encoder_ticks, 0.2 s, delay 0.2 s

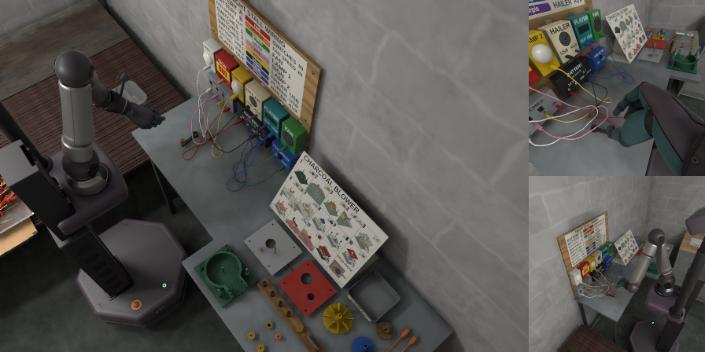R joints -19 21 32 135 101 -65 25, 402 117 217, 63 11 -76, 18 -98 0, 10, tips 15 29 125, 15 64 125, 6 44 75, -10 40 66, -21 39 60. Torso joints 754. Base. Camera 43 -973 1634, 32 39 -87, 79 -61 1
1830,2288,2407,3590,3199,1304,2335,10,15,29,125,15,64,125,6,44,75,-10,40,66,-21,39,60,754,0,0,2048

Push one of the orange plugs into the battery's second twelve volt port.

1828,2292,2407,3585,3199,1301,2334,10,15,29,124,15,63,126,6,44,75,-10,40,65,-21,39,60,754,-50,-85,2049
